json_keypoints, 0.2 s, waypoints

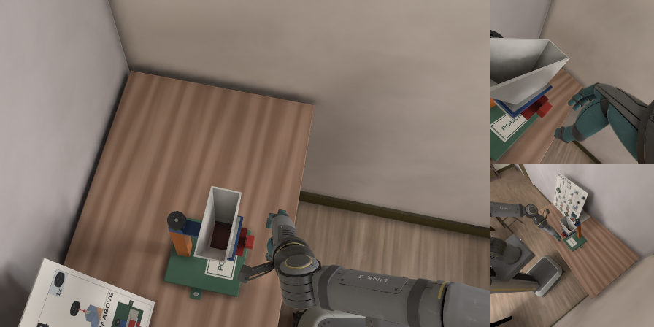R 382 -219 222, 16 -4 -99, -14 -99 2, 46, tips 12 10 105, 18 68 105, 3 69 105. Base. Camera 466 40 1166, -4 -40 -91, -100 2 3
{"arm": {"points": [362.8, -214.3, 340.1, 386.6, -186.1, 221.2, 377.2, -251.7, 222.2], "thumb": [12.3, 9.5, 104.8], "index": [18.0, 68.2, 105.5], "middle": [3.0, 68.7, 105.3]}, "base": [0.0, 0.0, 0.000]}

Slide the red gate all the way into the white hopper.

{"arm": {"points": [357.3, -213.4, 349.6, 380.6, -185.0, 230.6, 371.2, -250.7, 231.6], "thumb": [12.4, 8.8, 104.7], "index": [18.0, 68.4, 105.5], "middle": [3.1, 68.8, 105.2]}}
